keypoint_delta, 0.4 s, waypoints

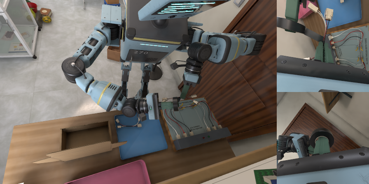R 256 477 244, 88 -46 -7, 26 61 -75, 0. L 314 504 309, -1 85 -53, 35 50 79, 3. Base. Camera 860, 16 84 51, 98 -19 0

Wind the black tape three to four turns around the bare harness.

R546587491498497500500504495 L500500500499498496502503503 B500500500
